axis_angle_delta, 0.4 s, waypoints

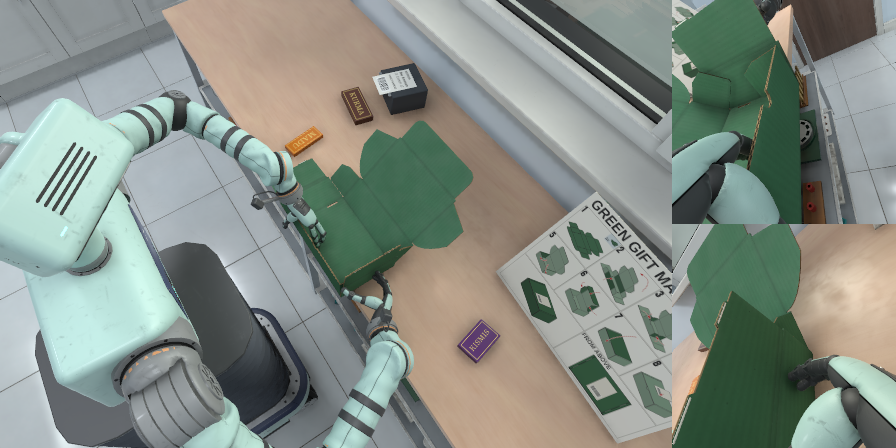R 426 -141 89, -17 98 -10, 83 9 -56, 81, tips 13 -18 99, 19 97 100, 3 98 101. L 387 71 22, -24 0 -97, -49 86 11, 81, tips 14 9 103, 18 -90 104, 4 -88 104. Base. Camera 219 -424 1021, 23 42 -88, 84 -54 -4

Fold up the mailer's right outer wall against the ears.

right position: 5.2 0.5 -0.1; rotation: -0.10 0.84 -0.54 13.8; thumb: 0.0 0.0 0.0; index: -0.1 0.0 0.0; middle: 0.0 0.0 0.0
left position: -0.1 0.0 -0.4; rotation: 0.54 0.79 -0.30 1.3; thumb: -0.1 0.0 0.0; index: 0.0 -0.1 -0.1; middle: 0.1 -0.2 0.1
base: 0.0 0.0 0.0
